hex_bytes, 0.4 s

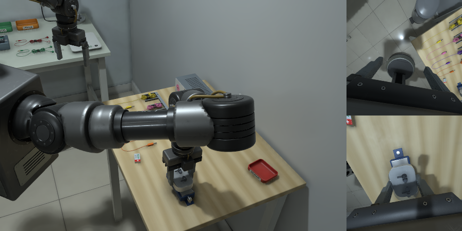R 56 791 701, 1 100 0, 91 -1 42, 58. L -353 612 1111, 0 100 0, 93 0 -38, 110. Camera 836, 3 61 79, 100 -4 0

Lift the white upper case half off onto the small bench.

80180473A80080080094F800800800800800800000
